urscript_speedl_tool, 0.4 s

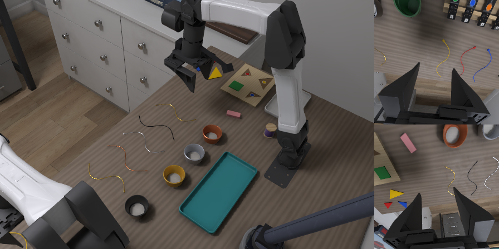R 81 687 762, -3 100 -1, -58 -3 -81, 75. L -269 681 286, 0 100 0, -60 0 -80, 75. Camera 808, 5 76 65, 100 -6 0

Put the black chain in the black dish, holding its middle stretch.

speedl(in_tool([-0.005, 0.015, 0.003, 0.00, 0.00, -0.06]), a=5) # right
rq_move(150) # right
speedl(in_tool([0.000, 0.000, 0.000, 0.00, 0.00, 0.00]), a=5) # left
rq_move(0) # left
